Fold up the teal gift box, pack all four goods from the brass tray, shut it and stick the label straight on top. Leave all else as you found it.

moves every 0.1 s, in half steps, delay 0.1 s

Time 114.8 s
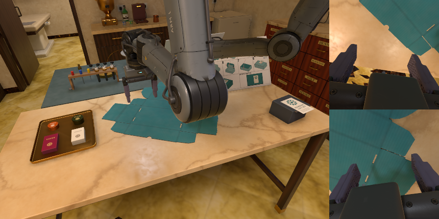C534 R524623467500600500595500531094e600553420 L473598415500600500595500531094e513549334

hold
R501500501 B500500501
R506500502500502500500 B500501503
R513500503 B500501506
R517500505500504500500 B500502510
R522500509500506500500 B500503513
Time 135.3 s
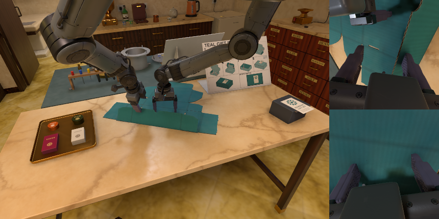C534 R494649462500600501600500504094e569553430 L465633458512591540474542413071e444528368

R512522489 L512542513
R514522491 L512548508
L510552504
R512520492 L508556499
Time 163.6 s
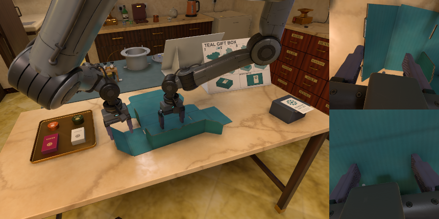C534 R502649436500600500592500540093e583556422 L450634404505600502592495540072e445536333

L471520488504500490500
L467534486505500491500
L474544485505500491500
L482548490504500490500
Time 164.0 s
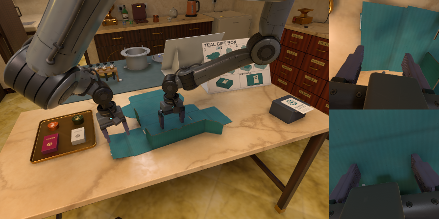C534 R502649436500600500592500540093e583556423 L445638402511599505591488539070e444535333

L490546494502500491500
L497538500504500493500
R508520499 L510518504504500493500
R507520498 L523498510504500493500
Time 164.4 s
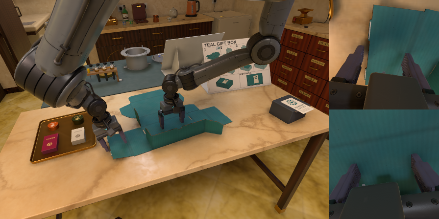C534 R502649436500600500592500540093e583556423 L442647401518598507590481539070e446537337

L525482508505500486500
L517466505509500478493
L520458504510500477500
L522460506507500483481
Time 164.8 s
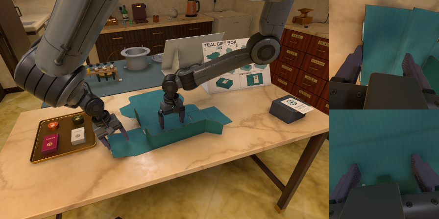C534 R502649436500600500592500540093e583556423 L445643402527596511588471538071e445536336

L522466506502500494500
R508520499 L523474507498500506479
L525482508493500517500
L526490510490500523485
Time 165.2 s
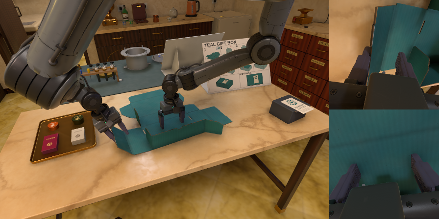C534 R502649436500600500592500540093e583556423 L449636404531594514586466537039e444535332

L526494510489500525500
L522498509489500525485
L509504502489500528500
L499508499489500528489
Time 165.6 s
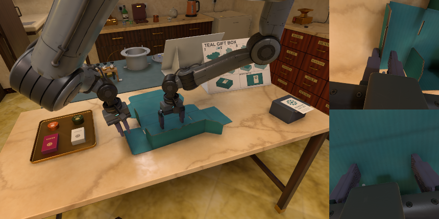C534 R502649436500600500592500540093e583556423 L453634406513599505591486539011e446537333

L494506498493500517500
hold
hold
hold
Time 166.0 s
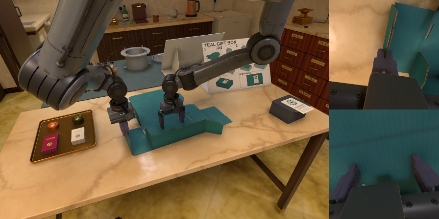C534 R502649436500600500592500540093e583556423 L452635406500600500592500540002e447538335

hold
L504478501e490492499
L510454504
L520446507
L528448511
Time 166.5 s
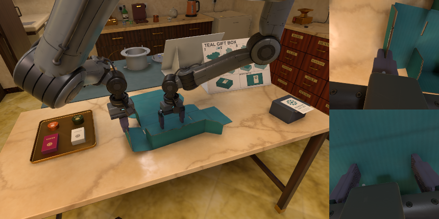C534 R502649436500600500592500540093e583556423 L454629406500600500592500540002e445537335

L535452515e495496514
L541458517e486488525
L547466520e482484535
L551472521e483482541
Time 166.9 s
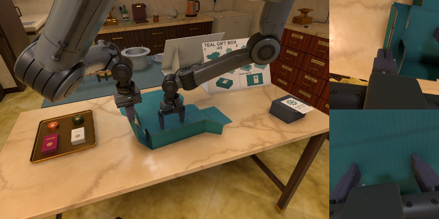C534 R502649436500600500592500540093e583556423 L461619409499600500592501540002e444535339

L554482521e490486542
L545490519501502499538e492488536
L514498505e484482515
L481502491e473474495
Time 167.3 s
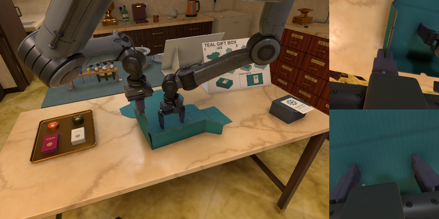C534 R502649436500600500592500540093e583556423 L471615413499600500592501539002e441532348

L464508484e469470483
L462514482e472472483
L464518484e482482481
L467518486e490492481
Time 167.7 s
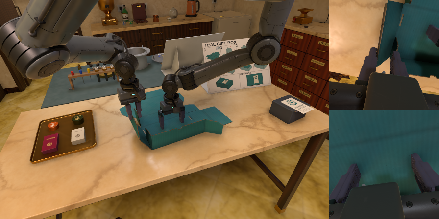C534 R502649436500600500592500540093e583556423 L463618410500600500592500539034e436526346

L481512491e495496488
L494506495
hold
L501500499
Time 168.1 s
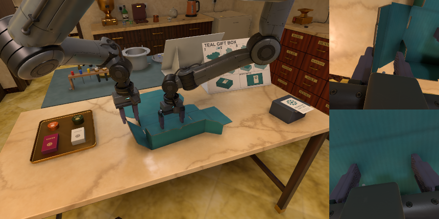C534 R502649436500600500592500540093e583556423 L459620409500600500592500539040e434525344

R508514499 L503494500
R508488499 L503468500
R506454500 L509442505500498500540e482474511
R496414502 L535448518500500500540e484470539
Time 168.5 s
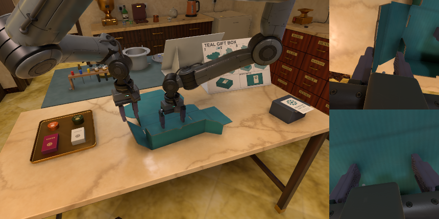C534 R503647436500600500592500540094e585556423 L460615409500600500592500539040e433524343

R497392503500498500468 L560470532500500500540e495478565
R524402494500482500500 L574492537499500499540e508486579
R548424482500464500500 L574506537499500499540e518488583
R568458475500450497500 L574518537500500500533e529498579
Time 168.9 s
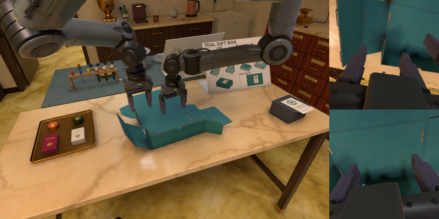C534 R506625435499600500588501548094e593556422 L473609416500600500592500539068e432519356

R576486471500442497500 L576530538e544516568
R580500470500440500500 L578550542e559534560
R580502470500440500500 L576572541e571546550
R579502471499442499500 L553596528e568552526
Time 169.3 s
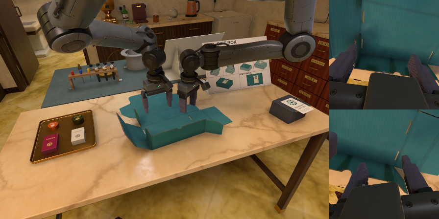C534 R522622429500600501559500581062e609554420 L490618425500600500592500539094e441522371

R578502470501442499500 L523612513e559546509
R571504462506442500500 L504610501e550536504
R566504459508444499500 L499594501e543528503
R549506460510454501500 L497560500
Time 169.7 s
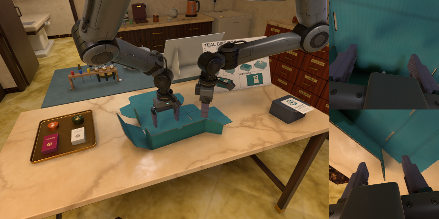C534 R539622421500600503518497598062e625548428 L495641427500600500592500539094e455532376

R532508461510464501500 L496530499
R525508463513470501500 L497516500
R526506462513472501500 L499514499
R526508464513472501500 L498512496
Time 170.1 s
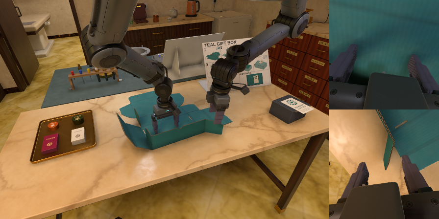C534 R547623413497599513490487599062e620543455 L495649427500600500592500539094e460535377

R525508460514472502500 L498512493
R526510462514472502500 L498516490
R525540466513474501500
R519576469511480499500e405520480
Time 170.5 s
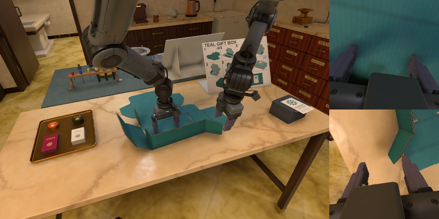C534 R553626405491597522469476592062e598541469 L495649428500600500592500539094e460535376

R510580480506488500500
R504566493
R504540498
hold
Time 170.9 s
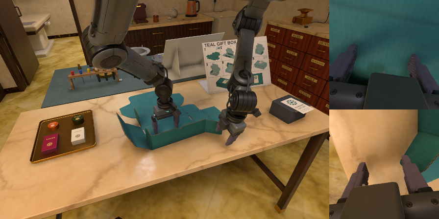C534 R554642402489596526463472588062e582545464 L495649428500600500592500539094e460535376

R503500497
hold
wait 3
R501500496
hold
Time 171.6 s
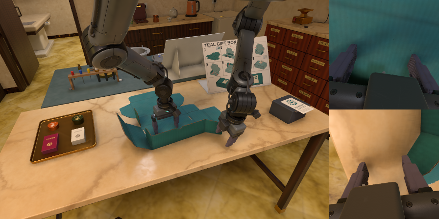C534 R555642402489596525463473589062e582545464 L495649428500600500592500539094e460535376

hold
R501500499
hold
R501502508
R501508533
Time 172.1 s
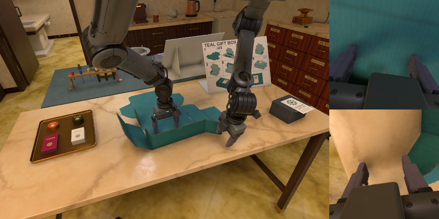C534 R555642402489596525463473589062e582545463 L495649428500600500592500539094e460535376

R499514555 L499516492
R495516565
R487512566
R474506562499500499500
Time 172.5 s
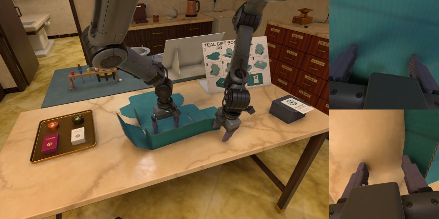C534 R554645414489596525463473589062e583541470 L495649428500600500592500539094e460535376

R462500552493500496500
R447496536483500493500
R437492516474500490500e522504496
R435490495472500489500e496512483
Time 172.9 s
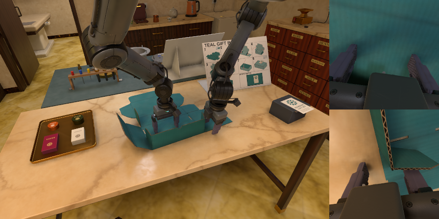C534 R544645424493598516461483591062e589539474 L495649428500600500592500539094e460535376

R439490478475500489500e474518475
R450494463483500493500
R461498460493500496462
R468500466
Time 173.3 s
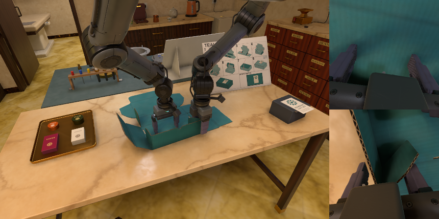C534 R531643419500600500461500592062e585542469 L495649428500600500592500539094e460535376

R475500480
R490500491
R498500496
hold
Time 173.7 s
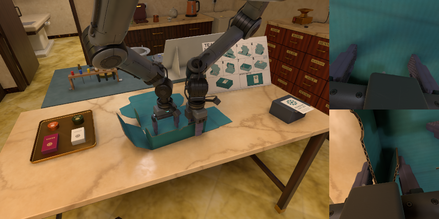C534 R527643416500600501461500592038e580544465 L495649428500600500592500539094e460535376

R501500499499500501477
hold
hold
hold
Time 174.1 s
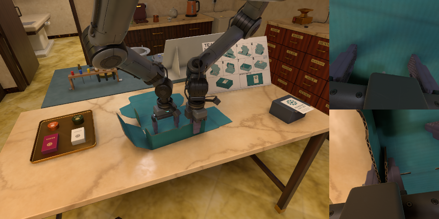C534 R527643416500600500461499592015e581544465 L495649428500600500592500539094e460535376

hold
hold
hold
hold
R504500496499498499533
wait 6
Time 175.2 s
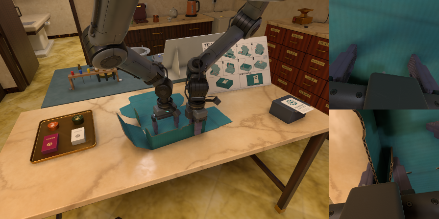C534 R527643416500600500461500592037e581544465 L495649428500600500592500539094e460535376

hold
R500500503
R495500517
R498500530
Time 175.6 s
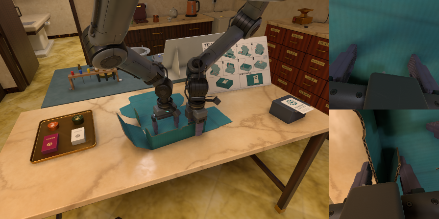C534 R527643416500600500461500592048e581544465 L495649428500600500592500539094e460535376

R516500530
R536500526
R547500523
R550502523
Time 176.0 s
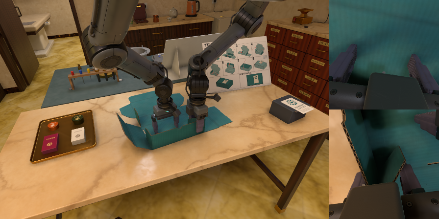C534 R530643422500600500460500592048e584542469 L495649428500600500592500539094e460535376

R554502521
R555500519e538480526
R553500518e534478525
R541500515
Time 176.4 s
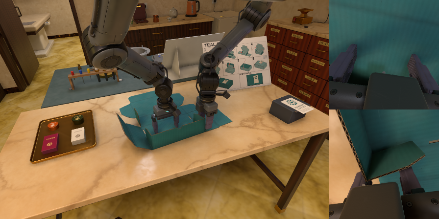C534 R541643427500600500460500592048e593538475 L495649428500600500592500540094e460535376

R522500506
hold
hold
hold
